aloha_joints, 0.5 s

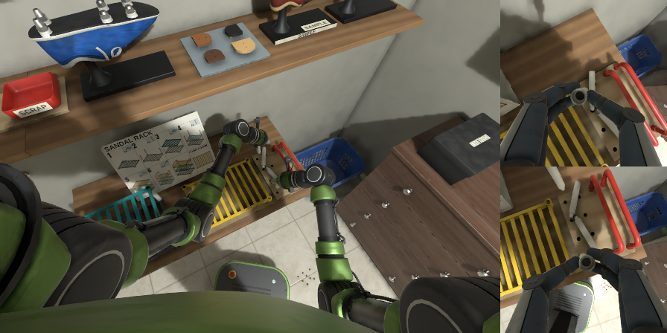R joints -9 -4 103 45 -82 70, 508 -62 178, 44 16 -88, 34 -94 0, 8, tips 0 -12 143, 12 13 146, -12 14 146. L joints -10 19 74 39 -65 82, 680 59 179, 47 0 -88, 0 -100 0, 8, tips 0 11 142, 12 -13 145, -12 -15 145. Torso joints 816. Base. Camera 99 10 984, 48 7 -87, 15 -99 0
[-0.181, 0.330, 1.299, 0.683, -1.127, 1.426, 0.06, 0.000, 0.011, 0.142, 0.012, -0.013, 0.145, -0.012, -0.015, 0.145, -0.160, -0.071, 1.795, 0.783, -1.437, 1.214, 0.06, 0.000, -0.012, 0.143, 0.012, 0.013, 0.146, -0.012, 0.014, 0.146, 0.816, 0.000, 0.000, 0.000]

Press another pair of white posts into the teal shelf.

[-0.195, 0.237, 1.730, 0.581, -1.392, 1.677, 0.00, 0.000, -0.024, 0.118, 0.012, 0.020, 0.126, -0.012, 0.020, 0.125, -0.107, 0.032, 1.989, 0.738, -1.626, 1.463, 0.00, 0.000, 0.020, 0.122, 0.012, -0.017, 0.129, -0.012, -0.017, 0.129, 0.816, 0.000, 0.000, 0.000]
